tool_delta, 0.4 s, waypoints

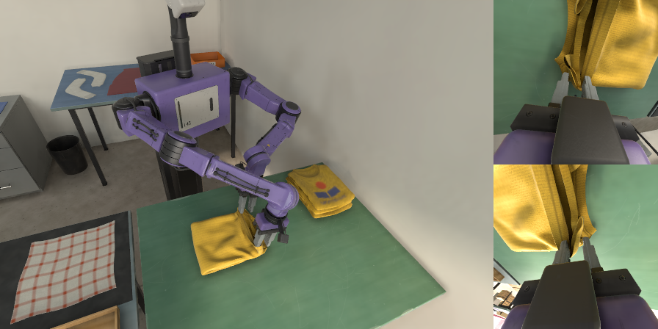R 78 738 482, -22 97 -8, 91 23 35, 28. L 23 739 624, -15 96 -24, -91 -23 -35, 28. Base. Camera 789, 2 64 77, 100 -4 0

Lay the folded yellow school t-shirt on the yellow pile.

R500510481488500500500 L503489481511500502500 B500500500
